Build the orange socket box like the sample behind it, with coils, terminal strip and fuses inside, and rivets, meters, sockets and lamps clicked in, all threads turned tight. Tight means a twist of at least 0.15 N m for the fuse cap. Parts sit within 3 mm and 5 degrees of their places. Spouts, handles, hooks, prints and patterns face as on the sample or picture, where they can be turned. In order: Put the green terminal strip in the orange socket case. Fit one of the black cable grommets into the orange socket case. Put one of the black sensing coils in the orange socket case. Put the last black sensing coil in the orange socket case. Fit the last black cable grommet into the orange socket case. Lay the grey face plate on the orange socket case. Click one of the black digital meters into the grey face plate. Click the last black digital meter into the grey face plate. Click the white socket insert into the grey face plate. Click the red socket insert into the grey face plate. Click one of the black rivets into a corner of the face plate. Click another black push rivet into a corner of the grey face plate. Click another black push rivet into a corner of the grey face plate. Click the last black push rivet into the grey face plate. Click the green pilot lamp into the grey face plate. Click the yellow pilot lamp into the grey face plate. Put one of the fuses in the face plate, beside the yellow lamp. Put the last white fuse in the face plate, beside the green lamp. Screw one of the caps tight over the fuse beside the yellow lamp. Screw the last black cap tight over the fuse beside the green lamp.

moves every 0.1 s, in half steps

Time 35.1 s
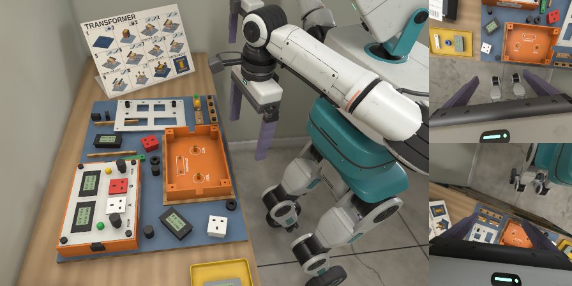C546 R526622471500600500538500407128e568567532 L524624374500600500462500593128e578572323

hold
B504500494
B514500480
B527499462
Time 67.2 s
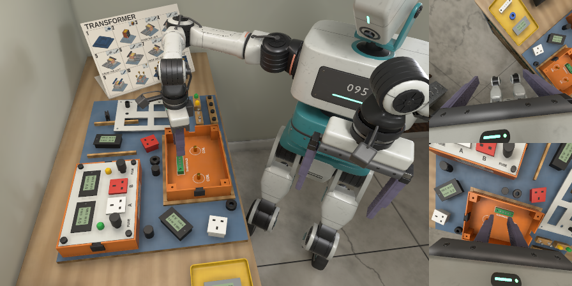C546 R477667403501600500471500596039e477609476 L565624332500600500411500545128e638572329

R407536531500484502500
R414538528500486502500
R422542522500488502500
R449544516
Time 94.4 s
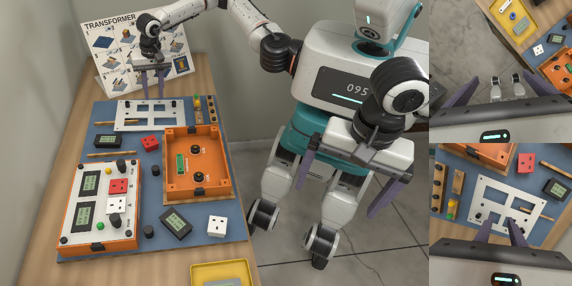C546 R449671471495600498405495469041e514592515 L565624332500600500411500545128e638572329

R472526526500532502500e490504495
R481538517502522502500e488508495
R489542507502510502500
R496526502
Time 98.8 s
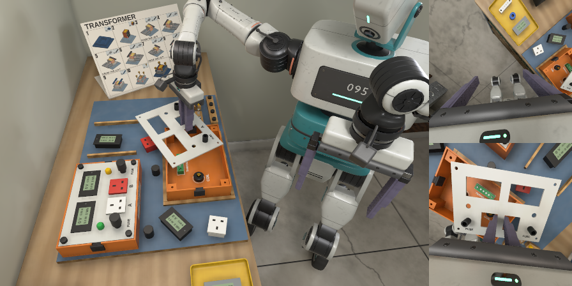C546 R485668427499600502446498584018e495593501 L565624332500600500411500545128e638571329

R546492443498538498500
R544492443498536500500
R544494445498536500500
R544498447498536498500
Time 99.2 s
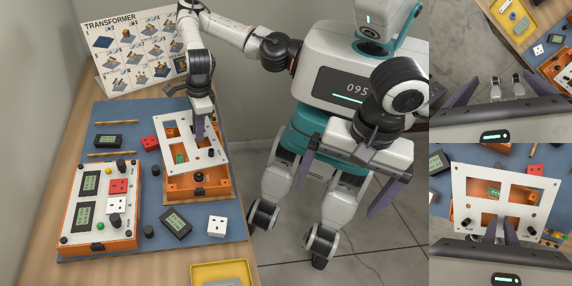C546 R495666415500600501472499596018e484601490 L565624332500600500411500545128e638571329

R537518457498528498500
R526536468498520500500
R513538483498512502500
R504530494
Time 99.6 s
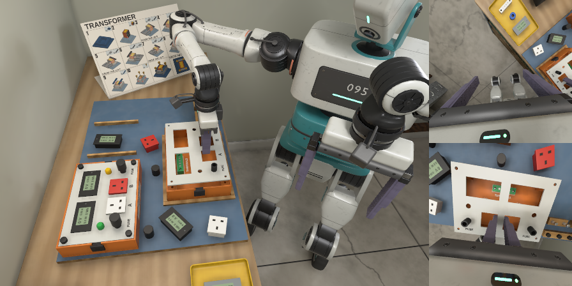C546 R500674409500600500485500599018e479607481 L565624332500600500411500545128e638571329

R502518500
R500508500500500500500
hold
hold
R500498500
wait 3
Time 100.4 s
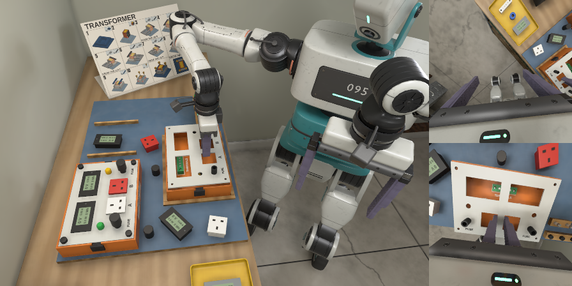C546 R500676409500600500485500599018e479607481 L565624332500600500411500545128e638571329

hold
R502498500
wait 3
R500500500
R498504500
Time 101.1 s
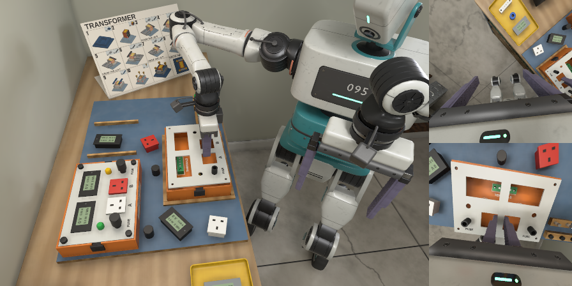C546 R500676409500600500485500599018e479607481 L565624332500600500411500545128e638571329

R498508500500500502500
R498508500
R500508500
R500508500
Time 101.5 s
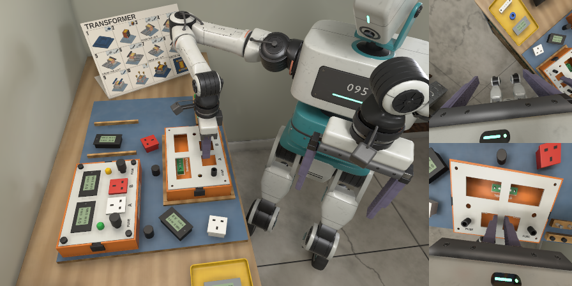C546 R500679409500600500485500599018e479608481 L565624332500600500411500545128e638571329

hold
R500498500
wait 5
R500500500500500500511
hold
hold
hold
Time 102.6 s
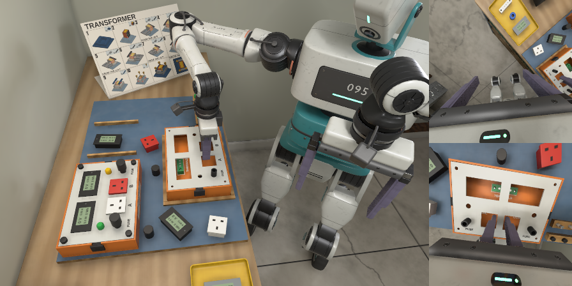C546 R500679409500600500485500599029e479608481 L565624332500600500411500545128e638571329

hold
hold
R500478500
R500456496500500500540
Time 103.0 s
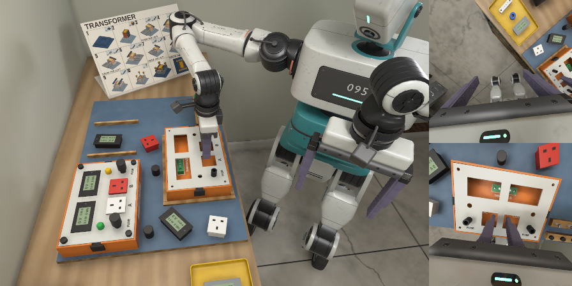C546 R500676408499600500485500599040e479608481 L565624332500600500411500545128e638571329

R494440477500494500540
R485436457500486500540
R477460432502476500540
R472492414502470500520
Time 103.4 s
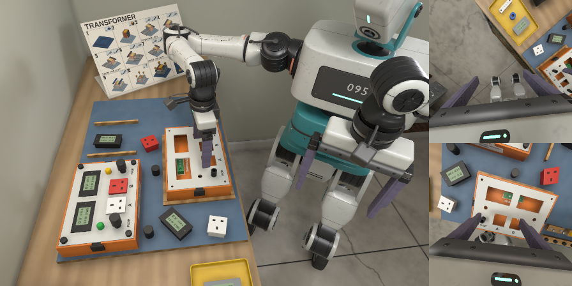C546 R496665397500600500472500596110e475614469 L565624332500600500411500545128e638571329

R469510405500468500500
R467516403498468500500e495536407
R469520405498468500500e498514416
R469518405500468502500e500500418
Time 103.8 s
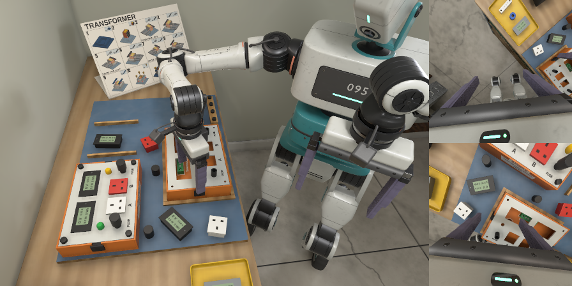C546 R489668376501600501449500586110e473622448 L565624332500600500411500545128e638571329

R467518403498468502500e504494420
R467520403498470502500e510496423
R468528413498472502500
R473538426498474502500
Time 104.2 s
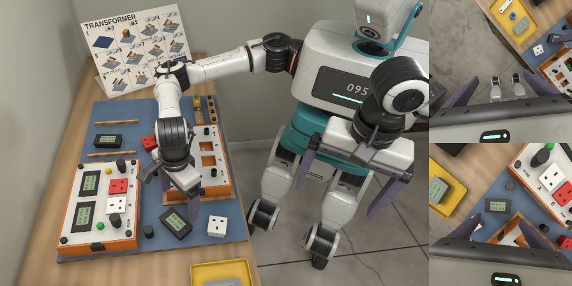C546 R483674356501600501431500573110e475622430 L565624332500600500411500545128e638571329

R482544450498484502500
R490542475496492502500
R495526492
R498510500
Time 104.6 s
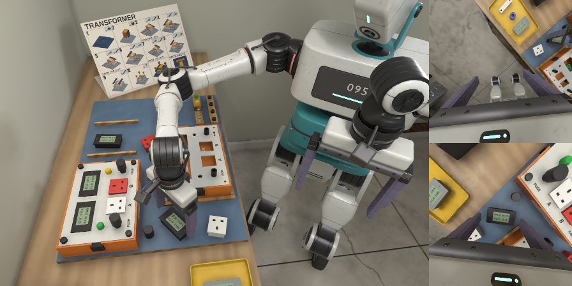C546 R481680351500600500427500568110e477625425 L565624332500600500411500545128e638571329

hold
hold
R498520500
R498538500
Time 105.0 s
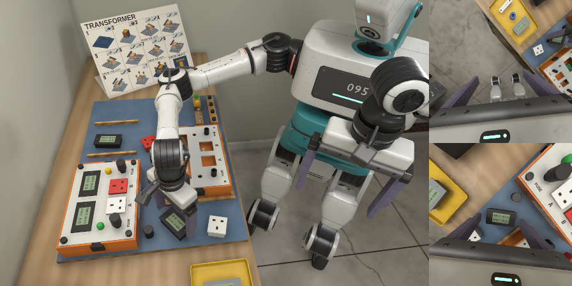C546 R481683351500600500427500569110e477625425 L565624332500600500411500545128e638571329

R498538502
R500528500
R500514500
hold
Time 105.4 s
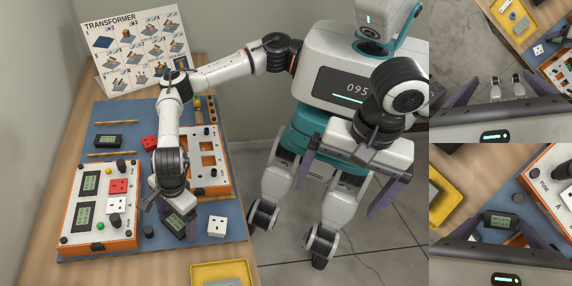C546 R481688351500600500427500569110e478628426 L565624332500600500411500545128e638571329

hold
R500500500500500500467
hold
hold
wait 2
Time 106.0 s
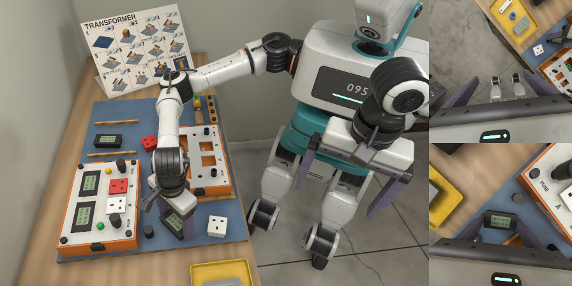C546 R481688351500600500427500569088e478628426 L565624332500600500411500545128e638571329

hold
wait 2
R500466502500496500500
R500436506500490500500
R501440514500478500500
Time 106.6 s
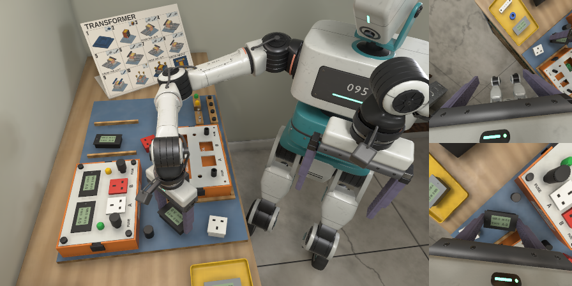C546 R481680352500600499423500564088e477625426 L565624332500600500411500545128e638571329

R502464520502468500500
R500476520502464500500
R500480522500464500500
R502480520500462500500
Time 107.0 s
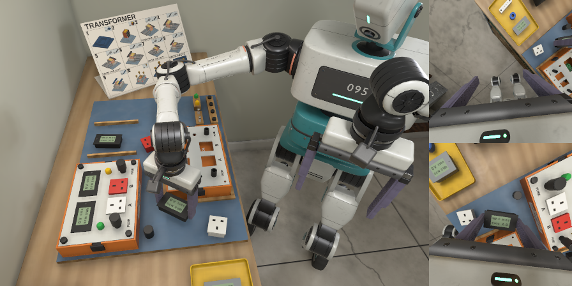C546 R481674357499600500409500540088e475622430 L565624332500600500411500545128e638571329

R502480520500464498500
R502484520500464498500
R500488522500464500500
R500492522500464500500
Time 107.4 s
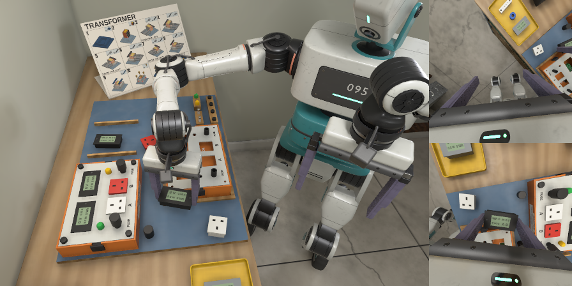C546 R482671361500600500401500513088e474620434 L565624332500600500411500545128e638571329

R500494522500464500500
R502496520502464500500
R502496520502464500500
R502494520500464500500
